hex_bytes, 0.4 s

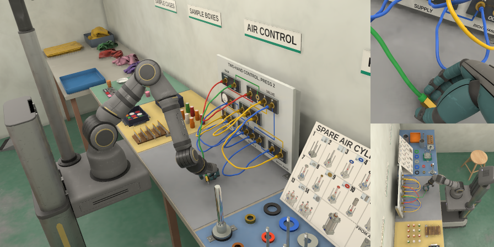R -23 859 1133, -23 88 41, 96 14 24, 22, tips 13 22 104, 18 57 105, 3 57 106. Base. Camera 881, -6 48 88, 99 12 0

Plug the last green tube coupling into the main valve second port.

800800800800800800D7980183F8008017BA8048007AD802800800800
